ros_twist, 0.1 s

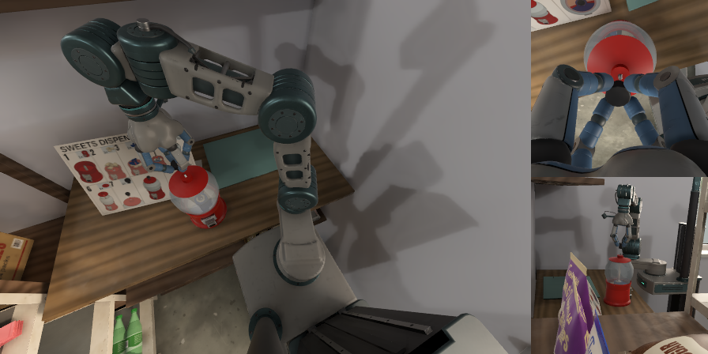R 378 238 327, 1 0 -100, -90 -44 -1, 25, tips 0 -23 157, 21 0 157, 0 21 157, -23 0 157. Base. Camera 5 136 705, 51 -22 -83, -39 -92 0

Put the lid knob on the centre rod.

twist: {linear: {x: 0.006, y: 0.003, z: -0.008}, angular: {x: 0.01, y: 0.05, z: 0.03}}
gripper: {position: 0.010}
thumb: {thumb_x: 0.000, thumb_y: 0.000, thumb_z: 0.000}
index: {index_x: 0.000, index_y: 0.000, index_z: 0.000}
middle: {middle_x: 0.000, middle_y: 0.000, middle_z: 0.000}
ring: {ring_x: 0.000, ring_y: 0.000, ring_z: 0.000}
cmd_vel: {linear: {x: 0.000, y: 0.000}, angular: {z: 0.00}}
